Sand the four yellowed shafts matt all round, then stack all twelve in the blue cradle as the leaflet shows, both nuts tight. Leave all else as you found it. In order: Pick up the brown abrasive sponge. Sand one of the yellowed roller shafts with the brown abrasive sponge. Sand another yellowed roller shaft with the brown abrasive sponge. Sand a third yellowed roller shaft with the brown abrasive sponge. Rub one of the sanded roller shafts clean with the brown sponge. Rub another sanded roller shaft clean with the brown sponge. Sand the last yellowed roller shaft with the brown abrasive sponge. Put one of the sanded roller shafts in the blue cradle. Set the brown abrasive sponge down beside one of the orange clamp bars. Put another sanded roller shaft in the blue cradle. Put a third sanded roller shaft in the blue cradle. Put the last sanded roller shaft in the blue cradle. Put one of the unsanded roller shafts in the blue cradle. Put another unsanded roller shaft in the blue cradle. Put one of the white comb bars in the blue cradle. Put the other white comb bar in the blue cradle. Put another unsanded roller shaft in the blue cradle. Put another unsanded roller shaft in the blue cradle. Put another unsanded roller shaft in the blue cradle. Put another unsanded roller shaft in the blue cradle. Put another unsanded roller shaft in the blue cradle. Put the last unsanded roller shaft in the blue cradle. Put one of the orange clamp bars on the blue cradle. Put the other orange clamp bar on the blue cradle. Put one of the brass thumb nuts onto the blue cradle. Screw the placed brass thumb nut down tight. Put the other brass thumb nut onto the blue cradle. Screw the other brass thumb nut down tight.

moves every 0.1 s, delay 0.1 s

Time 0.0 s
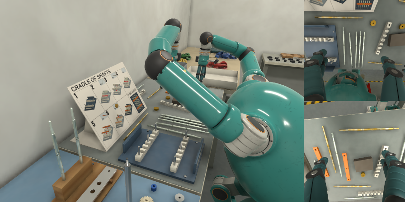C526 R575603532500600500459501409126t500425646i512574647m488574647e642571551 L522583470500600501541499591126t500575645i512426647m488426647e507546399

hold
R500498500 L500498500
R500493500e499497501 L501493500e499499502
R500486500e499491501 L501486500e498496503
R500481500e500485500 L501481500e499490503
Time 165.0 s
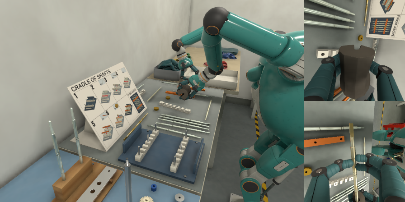C526 R564609541544588479581452467003t500489629i512509630m488509630e606535579 L538614495436573524432432526012t500519646i512490647m488490647e557517433

L489500472e495509456
R500500500500500501500 L494500485e499503479
R500499500 L498499496500500500500
hold
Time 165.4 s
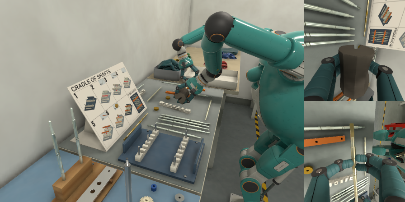C526 R564610541543588480582453467003t500489629i512509630m488509630e606535579 L536615487438574524431433527012t500519646i512490647m488490647e555520421

hold
hold
hold
R505509496503500505500 L495495497499500498500i500502499m500502499e501498487
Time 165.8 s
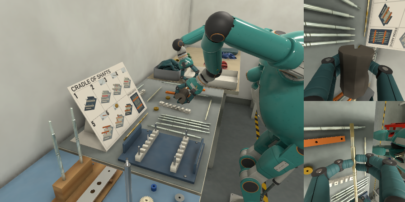C526 R564610541542588480582453467003t500489629i512509630m488509630e606535579 L536614487438574524431433527012t500519646i512490647m488490647e556519421

R510519492506499512500 L489489493498500495500t500504499i500494500m500494500e504495477
R515528487509498519500 L481481487497500492500t500513500i500481501m500481500e509486471
R520536483510498524500e507490506 L476475483496500490500t500519500i500474500m500474500e513483467
R520534483509498523500e505484501 L470469479495500487500t500516500i500476499m500477499e515484467
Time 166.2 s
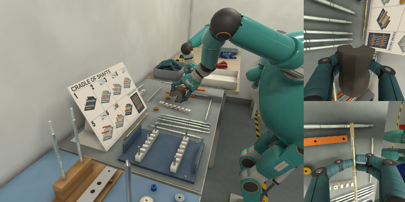C526 R570622536519598493591480464003t500489629i512509630m488509630e610529583 L528607482446581521424442529040t500531646i512474648m488474648e559515410

R517527486507498518500 L465466476494500485500t500511499i500482498m500483498e515486473
R510515491504499512500 L463462475494500484500t500506498i500489497m500490497
R503505496 L464462476494500484500
R501502500 L472471481495501487500t500493499i500506500m500506500
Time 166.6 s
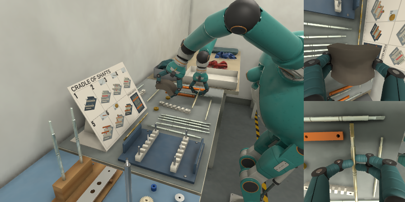C526 R575630533500600500594500465003t500489629i512509630m488509630e610525581 L513591470466593513413463533073t500545645i512455645m488455645e564510401

L482481487496501491500t500478497i500518499m500518499
L490489493498500495500t500466493i500528497m500528497
L496495498499500498500t500466490i500528495m500528495
Lt500477493i500521496m500522496
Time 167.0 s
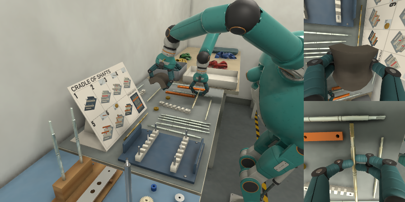C526 R575630533500600500594500465003t500489629i512509630m488509630e610526581 L508586467475596510410473534026t500519640i512476644m488476644e564511401

Lt500490499i500512499m500513499
Lt500501504i500504502m500504502
Lt500505505i500500503m500500503
Lm500499502
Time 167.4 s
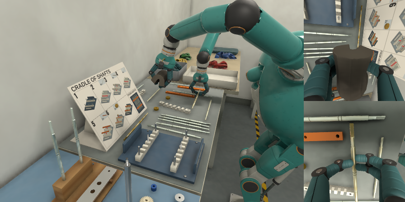C526 R575630533500600500594500465003t500489629i512509630m488509630e610526581 L508586467475596510410473535013t500514642i512484644m488484644e564511401

Lt500503502i500500501
Lm500501500
Lt500501501i500500501m500500501
Lt500501501i500500501
R502503499
R503508498 Li500501500m500501500
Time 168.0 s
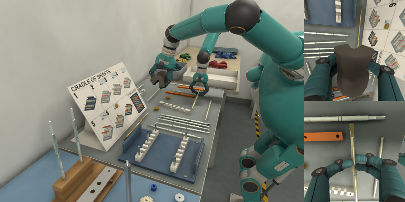C526 R575630533500600500593500465003t500489629i512509630m488509630e610526581 L508586467474596510410473535023t500521645i512480647m488481647e564511402

R506515497
R507521496
R506520496 Lt500499500
R503515498
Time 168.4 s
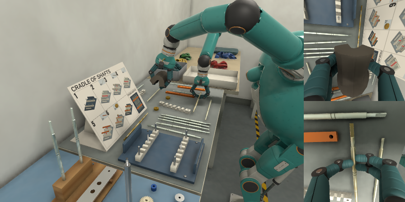C526 R577636532500600500594500465003t500489629i512509630m488509630e608529580 L508586467474596510410473535024t500521645i512480647m488480647e564511402

R501509500 Li500501500
R500506501
Lm500501500
hold
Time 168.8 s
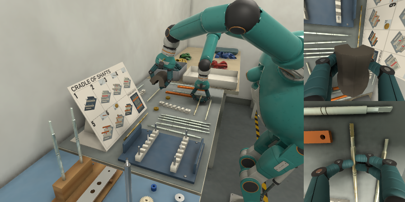C526 R578641531500600500593500464003t500489629i512509630m488509629e607533579 L508586467474596510410473535025t500522646i512480647m488480647e564511402

hold
R500500500t500510494i500492496m500490494
Rt500502499i500498499m500498499
Rt500499500i500501500m500501500
Rt500497500i500503500m500503500
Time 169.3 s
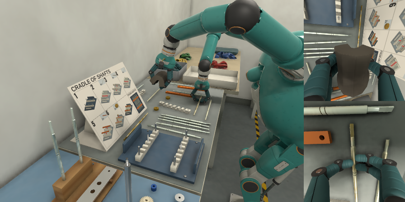C526 R577641531500600499593500464004t500488629i512510630m488510630e607533580 L508586467474596510410473535025t500522646i512480647m488480647e564511402

Rt500496500i500504500m500504500
Rt500494500i500506500m500506500
hold
Ri500504500
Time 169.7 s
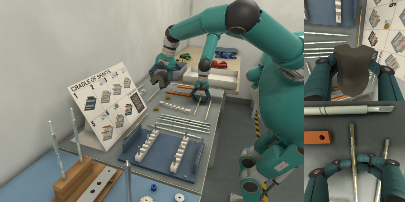C526 R577641531500600499593500464015t500483629i512515630m488515630e607533580 L508586467474596510410473535025t500522646i512480647m488480647e564511402

Rm500502501
hold
hold
Rm500501500
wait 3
R500495500i500501500m500501500e500493497
R500489499e501490497
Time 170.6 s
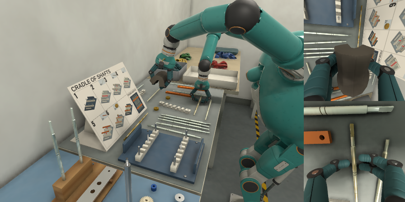C526 R578641531500600499593500464019t500481629i512517630m488517631e607532579 L508586467474596510410473535025t500522646i512480647m488480647e564511402

R500484498500505500500
R499482497500512500500
R497486493500523500500
R495492489500535500500e495493489
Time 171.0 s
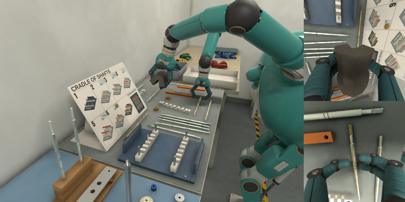C526 R577634530500600500588500453019t500481629i512518630m488518631e608527579 L508586467474596510410473535025t500522646i512480647m488480647e564511402

R495496487500542500500e493495486
R495497487499544500500e494495487
R495497487499544500500e494496487
R494497487499544500500e494496487
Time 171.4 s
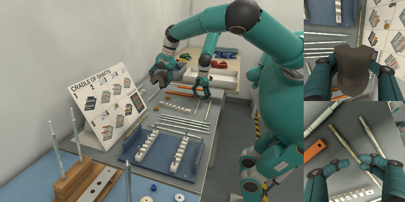C526 R575633525500600500544500410019t500481629i512518630m488518631e605525573 L508586467474596510410473535025t500522646i512480647m488480647e564510402

R494497486499544500500e494494485
R495497487500545500500
R494496487500545501500
R495497487499544501500e495495484
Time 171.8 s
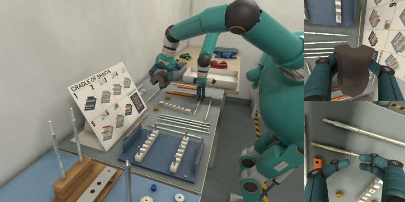C526 R573631519500600500479500402019t500481629i512518630m488518631e602523566 L508586467474596510410473535025t500522646i512480647m488480647e564510402

R495497487499544500500e496493484
R495497487499545500500e496493483
R494497486499545501500e496493481
R494497487499544500500e497493482
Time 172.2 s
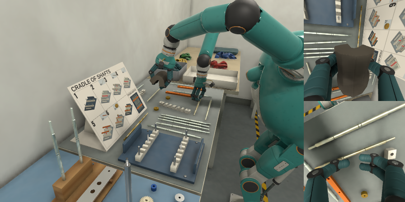C526 R571630513500600500423500436019t500481629i512518630m488518631e601520558 L508586467475596510410473535025t500522646i512480647m488480647e564511402

R494496487499544500500e498491480
R495498487499544500500e497494479
R495497487499542501500e498494481
R495497488499539501500e499493480
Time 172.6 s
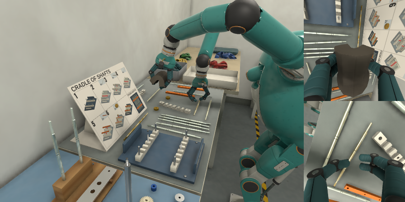C526 R569629507500600500400500497019t500481629i512518630m488518631e600517550 L508586467475596510410473535025t500522646i512480647m488480647e564511402

R496497492499529500500
R498498495500518500500
R500500498500509500500
L500500500
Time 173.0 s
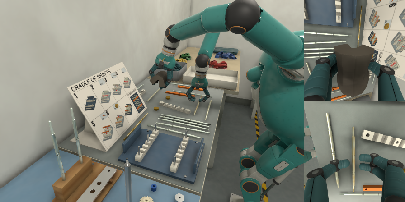C526 R567628504500600500406500533019t500481629i512518630m488518631e600516545 L508586467474596510410473535025t500522646i512480647m488480647e564510402

R500500500
hold
hold
R500504500
R500510500
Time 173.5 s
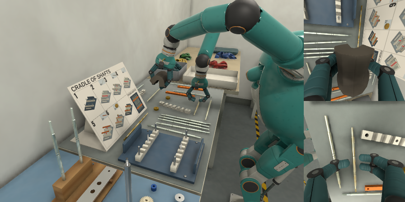C526 R567629504500600500406500535019t500481629i512518630m488518631e599516545 L508586467474596510410473535025t500522646i512480647m488480647e564510402

R501518499
R501523499
R501523499
R500520500
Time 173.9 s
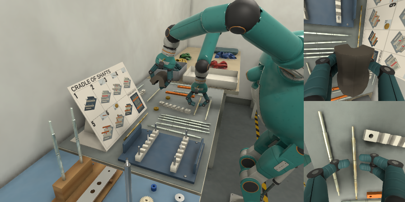C526 R568638504500600500406500535019t500481629i512518630m488518631e597522543 L508586467474596510410473535025t500522646i512480647m488480647e564510402

R501515500e497507493
R500510500
hold
R500501500
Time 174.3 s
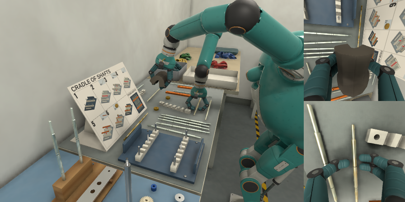C526 R568642504500600500406500535019t500481629i512518630m488518631e596524541 L508586467474596510410473535025t500522646i512480647m488480647e564511402

Rt500504500i500496500m500496500
Rt500505500i500495500m500495500
Rt500505500m500495500
Rt500504500i500495500m500495500
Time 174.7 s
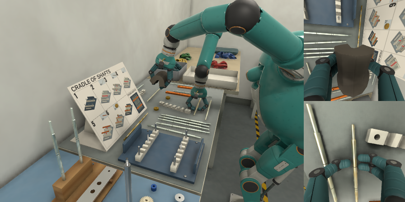C526 R568642504500600500406500535013t500485629i512514630m488515631e596525541 L508586467474596510410473535025t500522646i512480647m488480647e564511401

Rt500503500i500495500m500495500
Rt500503500i500495500m500495500
Rt500499500i500499500m500499500
Rt500506496i500495497m500495497
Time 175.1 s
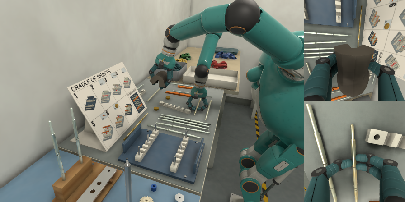C526 R568642504500600500406500535006t500488630i512510631m488511631e596524541 L508586467474596510410473535025t500522646i512480647m488480647e564511401

Rt500513490i500490493m500490493
Rt500518486i500486490m500485490
Rt500516488
Rt500518487i500485491m500485491
